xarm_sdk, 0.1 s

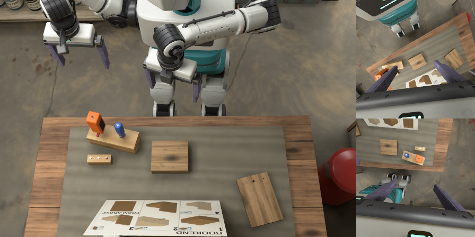R 330 -291 435, 0 0 -100, 0 -100 0, 128. L 396 -10 408, 0 0 -100, 28 96 0, 128. Base. Camera 910 77 1401, -39 -6 -92, -8 100 -3
right.set_servo_cartesian([330.5, -290.8, 435.2, -180.0, 0.0, 0.0])
right.set_gripper_position(850)
left.set_servo_cartesian([395.7, -10.4, 408.4, 179.8, -0.1, 163.9])
left.set_gripper_position(850)
base.move(0.0, 0.0, 0.0)

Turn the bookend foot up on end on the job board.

right.set_servo_cartesian([330.1, -291.4, 435.1, -180.0, 0.0, 0.0])
left.set_servo_cartesian([412.6, -14.2, 358.1, 179.9, -0.1, 152.2])
base.move(-0.2, 0.0, 0.0)
